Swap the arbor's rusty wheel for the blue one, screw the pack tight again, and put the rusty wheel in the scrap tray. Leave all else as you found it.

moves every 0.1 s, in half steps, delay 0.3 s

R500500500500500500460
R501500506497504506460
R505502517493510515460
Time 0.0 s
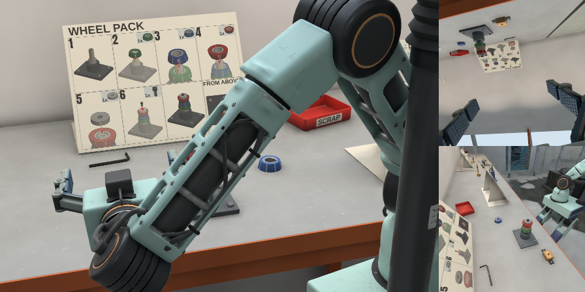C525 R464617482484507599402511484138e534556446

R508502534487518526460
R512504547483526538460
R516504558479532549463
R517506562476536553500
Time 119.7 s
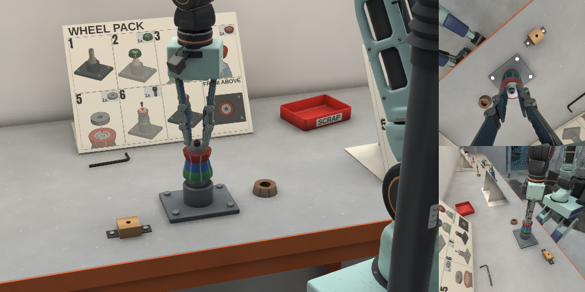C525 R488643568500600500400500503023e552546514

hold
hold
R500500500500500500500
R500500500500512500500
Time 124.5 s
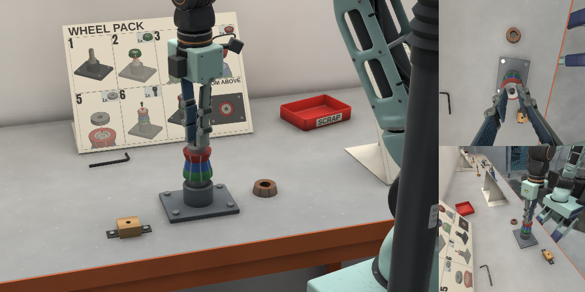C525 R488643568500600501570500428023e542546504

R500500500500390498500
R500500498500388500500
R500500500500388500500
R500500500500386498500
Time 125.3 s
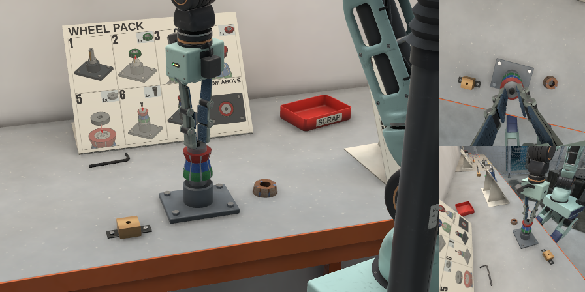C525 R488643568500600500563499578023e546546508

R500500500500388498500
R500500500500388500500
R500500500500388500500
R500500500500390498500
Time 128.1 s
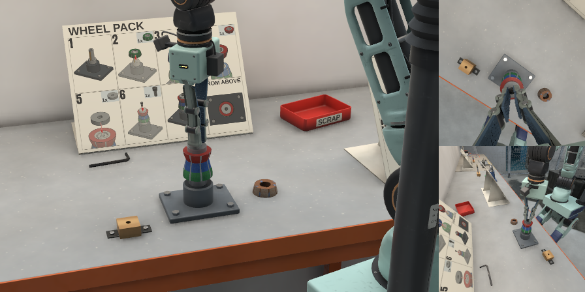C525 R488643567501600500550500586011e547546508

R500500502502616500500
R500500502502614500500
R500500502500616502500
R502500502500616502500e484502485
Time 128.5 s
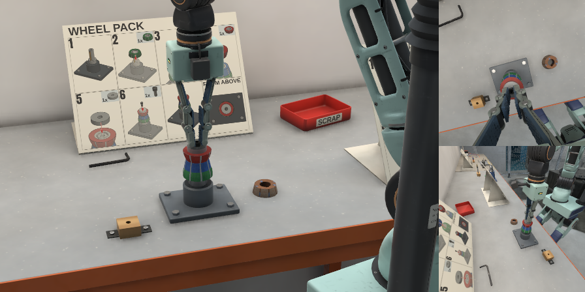C525 R488643567500600500599500515011e544546506

R502500502502616500500
R502502502502618500500
R502500502500606500500
R502500500500594500500
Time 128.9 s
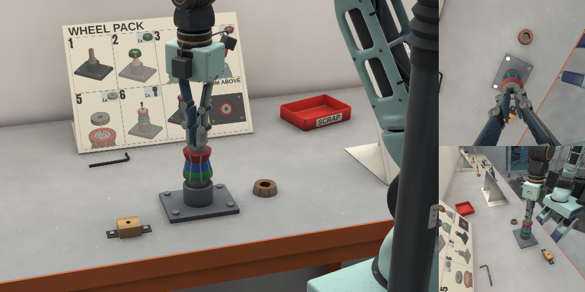C525 R488643567500600499576500435011e542546504

R502500500500578500500
R502500500502564500500
R502500500500550498500
R502500500500538500500
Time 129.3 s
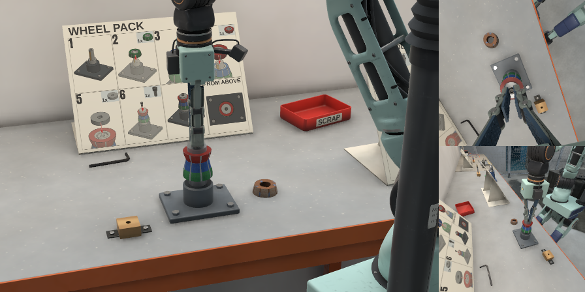C525 R488643568500600500506500400011e539547501

R502500500500524500500
hold
hold
R500500500500500500515
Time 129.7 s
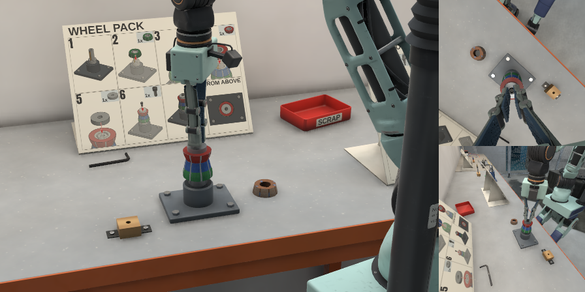C525 R488643568500600500467500406011e537547500

hold
hold
R500500500
R500500500500500500540
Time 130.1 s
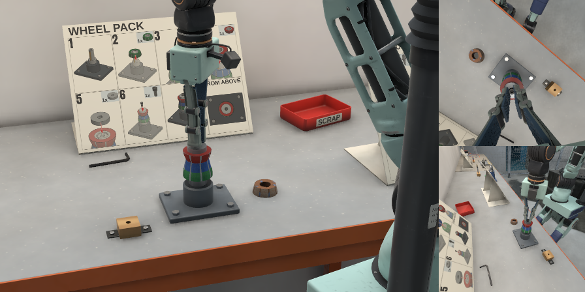C525 R488643568500600500463500407012e537547500

R502490500500496498540
R504476501500490498540
R516474503499472496500
R533484508497450491500
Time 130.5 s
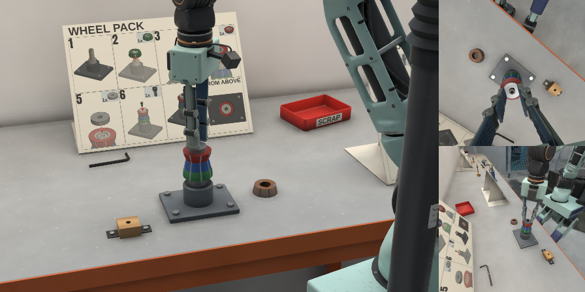C525 R488643568500600500463500407032e537547500

R545496510498434487500
R551506509501426486500
R553514512502424486500
R551518511502426486500
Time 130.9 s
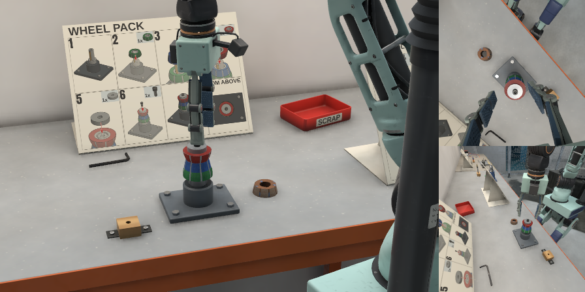C525 R492639569504600500484501401072e539546500

R549520511504424489500
R549522511506424489500
R547526512508426489500
R543528512510428492500
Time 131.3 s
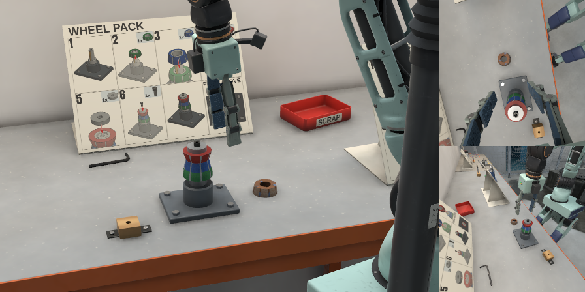C525 R503641571512599506539500408072e544544500

R541528509511428494500
R541530509511426494500
R537534509511426494500
R531536508513430496500
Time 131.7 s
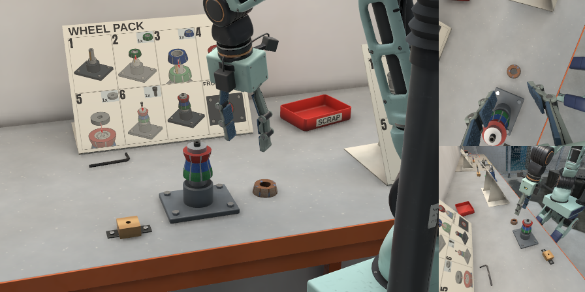C525 R513647573512598518583500444072e552541497

R528538505512430500500
R524540504510432502500
R520540504510438502500
R514536502510446502500
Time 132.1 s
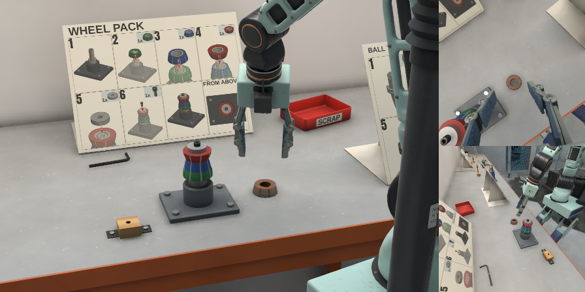C525 R521655575501595531600500496072e562539494

R508528503508458501500
R506520503504470501500
R504510501502482500500
R502504500502492500500
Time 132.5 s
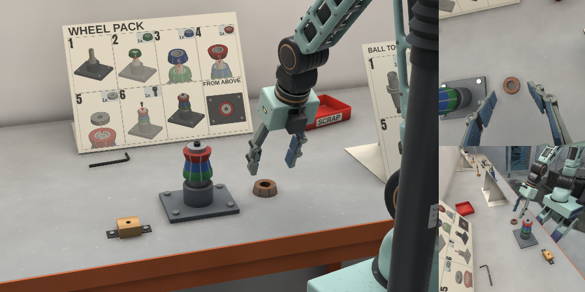C525 R525663576484592535591500541072e566538495

hold
hold
R498502500
R495512503
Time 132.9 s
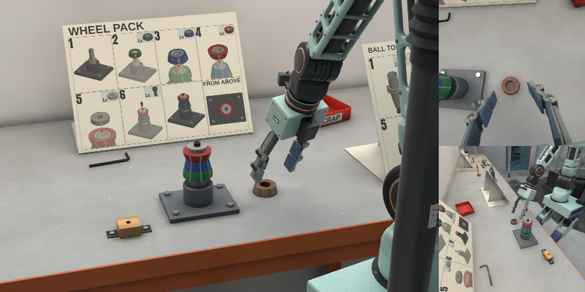C525 R526666577478591535584500554072e566538497

R492526509
R490536512
R487536514
R490532512
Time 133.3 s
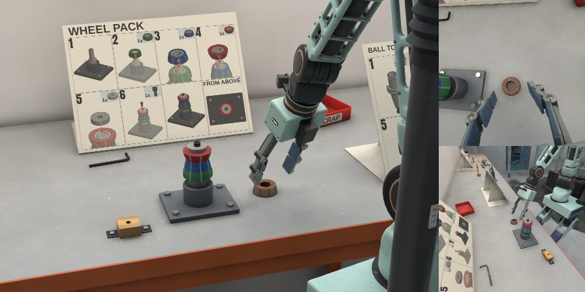C525 R525668577478591534584500555072e565539498

R495524507
R497512504
hold
R500500500
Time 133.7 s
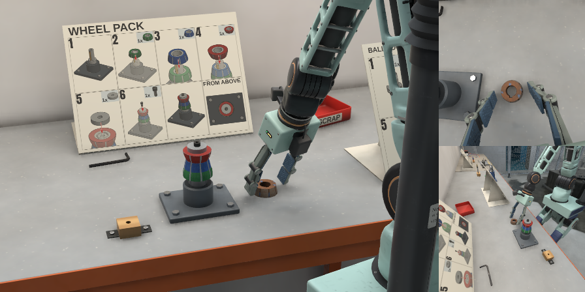C525 R523675580478591534584500555072e561541506

R500500500500500500460
R500500500500500500460
R500500500500500500460
R500500500500500500460
R500500500500500500460
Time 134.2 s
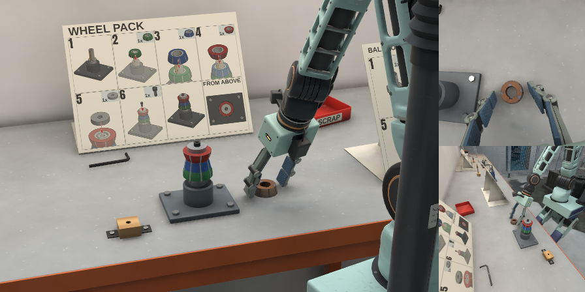C525 R523676580478591534584500555069e560542508

R502500500500500500490
R500500500500500500490
R500500500500500500490
hold
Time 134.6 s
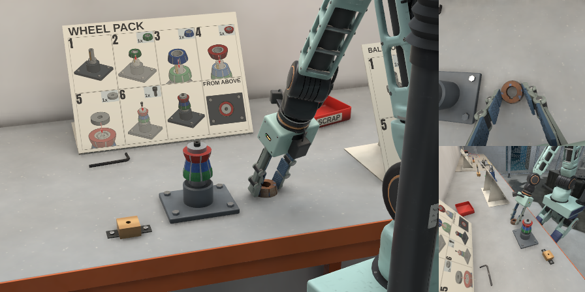C525 R523676580478591534584500555047e560542508

hold
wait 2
R502482502
R504464511500502500500
R514452535500508500500
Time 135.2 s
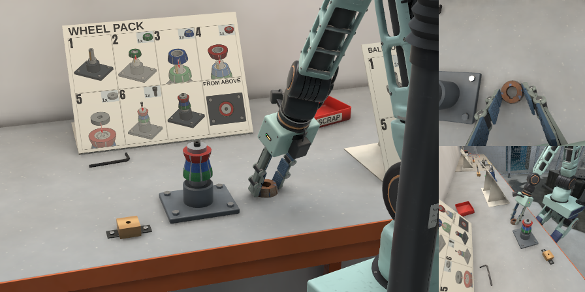C525 R523676580478591534584500555047e560542508

R525450565500514500500
R535458590500518500500
R540468603500522500500
R543476609502522500500
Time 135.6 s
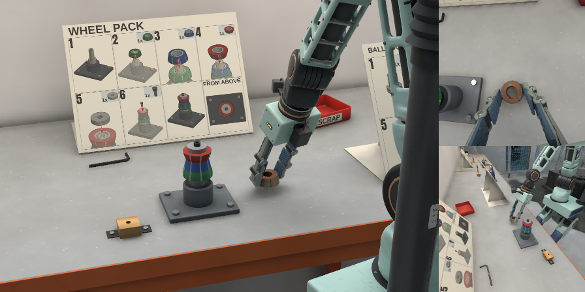C525 R524670583479591535585500552047e561541504

R543480609502522500500
R542482605502520500500
R544484607502520498500
R544488607502520498500
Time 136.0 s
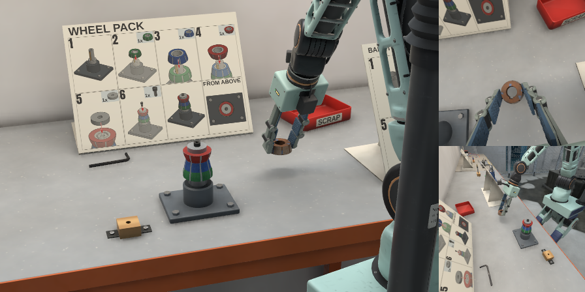C525 R533662605484592537592500539047e558543512

R543490609502522500500e476546565
R544492607504522501500
R540492607504520501500
R543494609502520500500
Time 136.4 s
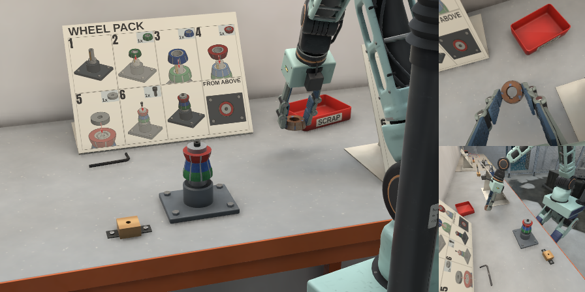C525 R542659629491592538597500525047e554551526

R543500609502520500500
R539506599504518501500
R531506585504516499500
R523510563504512499500
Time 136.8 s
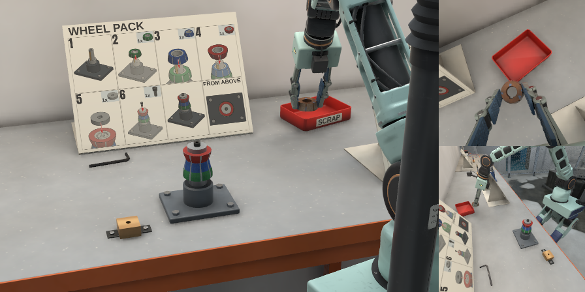C525 R551658652497592539600500509047e551564542

R513512539504508501500
R507504518
hold
hold
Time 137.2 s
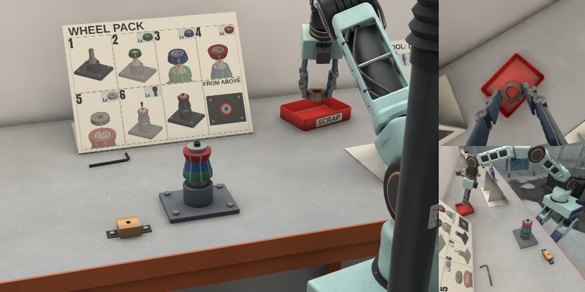C525 R558660671502592539600499497047e553580556

hold
R500500500
R500502500
R499516506
R496534511
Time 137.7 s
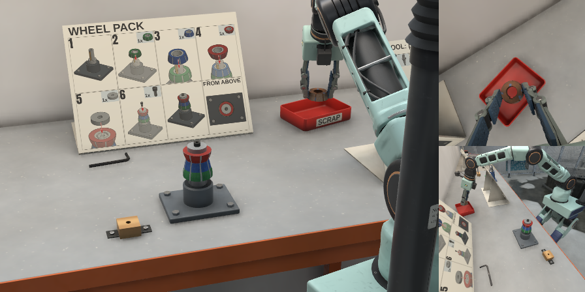C525 R559661673502591541600500495047e554582558

R496548509
R499550504
R500540500
R500528498
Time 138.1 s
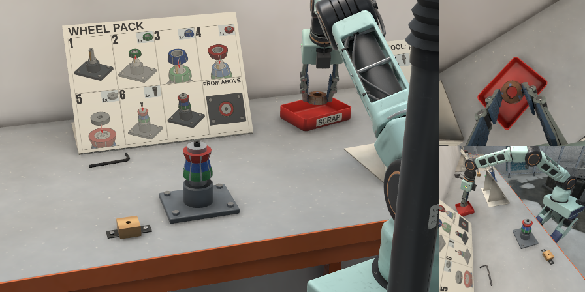C525 R559665674502591541600500495047e554585559

R500514498
hold
hold
hold
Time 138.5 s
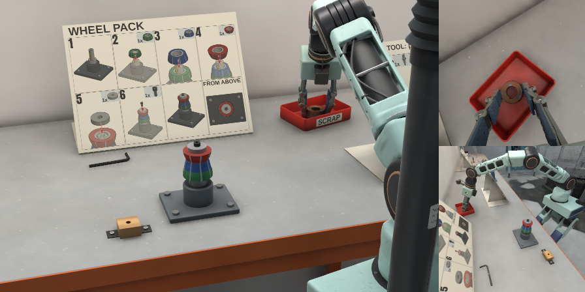C525 R559674675502591541600500495047e554588561

hold
R500498500500500500515
hold
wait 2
R500502500
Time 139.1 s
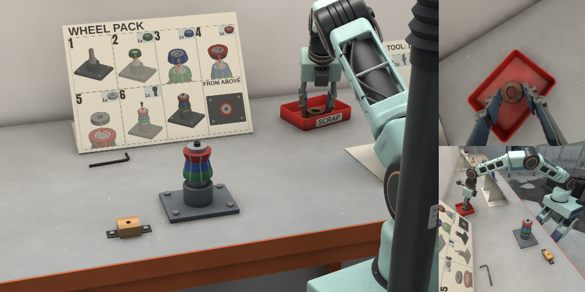C525 R559675674502591541600500495047e554588561

hold
R501492496
R500478490
R499458482
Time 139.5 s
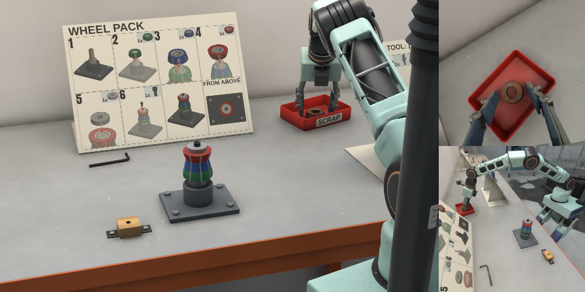C525 R559675675502591541600500495062e554588561

R499446473
R502432466
R506422458
R506418446
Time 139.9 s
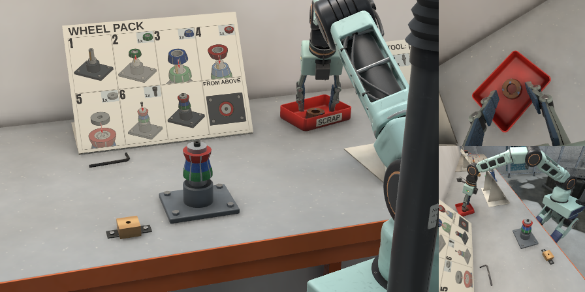C525 R559668672502591541600500495062e553584559

R506422432
R508432424
R509446426e496442432
R505462438e496456444
